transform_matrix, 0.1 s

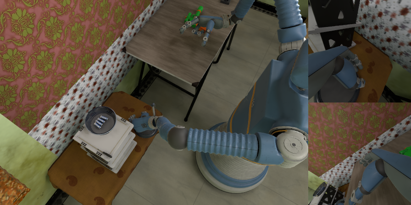R 576 -418 483, 38 85 -36, 91 -42 -2, 154, tips 26 -18 196, 41 167 199, 11 168 200, -18 65 107. L 803 69 48, 32 -62 -72, -70 -67 26, 44, tips 27 -40 198, 41 -110 200, 11 -111 200, -18 -64 107. Camera 460 731 1587, 15 -46 -87, -94 -33 1
right matrix: 0.170 0.909 0.381 0.576 0.316 -0.416 0.852 -0.418 0.933 -0.024 -0.358 0.483; gripper: 0.154; thumb: 0.026 -0.018 0.196; index: 0.041 0.167 0.199; middle: 0.011 0.168 0.200; ring: -0.018 0.065 0.107
left matrix: 0.639 -0.699 0.320 0.803 -0.418 -0.666 -0.618 0.069 0.645 0.261 -0.718 0.048; gripper: 0.044; thumb: 0.027 -0.040 0.198; index: 0.041 -0.110 0.200; middle: 0.011 -0.111 0.200; ring: -0.018 -0.064 0.107

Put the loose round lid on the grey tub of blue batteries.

right matrix: 0.171 0.908 0.381 0.576 0.318 -0.417 0.851 -0.418 0.932 -0.024 -0.361 0.483; thumb: 0.026 -0.017 0.196; ring: -0.018 0.065 0.106
left matrix: 0.643 -0.702 0.306 0.780 -0.419 -0.656 -0.628 0.073 0.641 0.276 -0.716 0.047; gripper: 0.045; index: 0.042 -0.110 0.200; middle: 0.011 -0.110 0.200; ring: -0.018 -0.065 0.107
